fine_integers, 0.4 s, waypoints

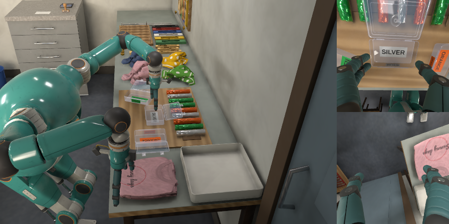R 475 -380 221, 0 0 -100, 0 100 0, 126, tips 0 -75 146, 12 74 147, -12 74 147. L 457 294 105, 0 -2 -100, 24 -97 2, 100, tips 0 59 145, 12 -58 147, -12 -58 147. Base. Camera 695 -1035 933, -10 83 -55, 99 14 2
47512,-38002,22062,-5,31407,-6,12610,0,-7488,14559,1151,7361,14675,-1152,7361,14675,45723,29364,10539,30993,3826,-25,9994,0,5922,14542,1151,-5782,14692,-1152,-5782,14691,0,0,0

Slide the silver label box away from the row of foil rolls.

47514,-38003,22065,-4,31405,-5,12610,0,-7487,14560,1151,7360,14675,-1152,7360,14675,45928,29202,7689,30990,3832,-26,10034,0,5937,14537,1151,-5785,14653,-1151,-5785,14653,-1,4,0
